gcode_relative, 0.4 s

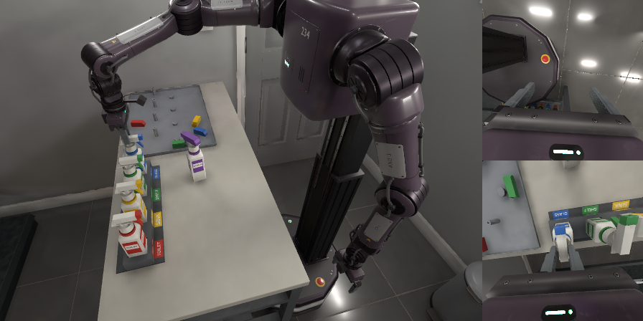R 635 -208 1047, 0 0 -100, 8 100 0, 23. L -59 281 568, -1 0 -100, 0 100 0, 110. Base. Camera 453 595 1625, -20 -70 -69, -96 28 0

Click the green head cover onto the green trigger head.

T1 G91 G1 X-0.2 Y-0.3 Z0.1 A0.0 B0.0 C0.0 S35.8
